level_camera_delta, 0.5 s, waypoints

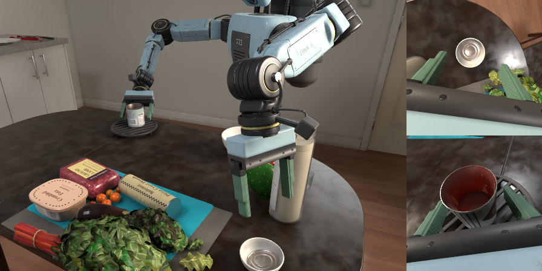R -259 430 1077, -2 47 -88, -100 0 2, 94. L 112 324 425, 13 96 -23, -85 -1 -52, 88. Camera 483, 0 43 90, 100 0 0

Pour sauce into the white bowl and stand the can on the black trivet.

R501474527500500500512 L500500500
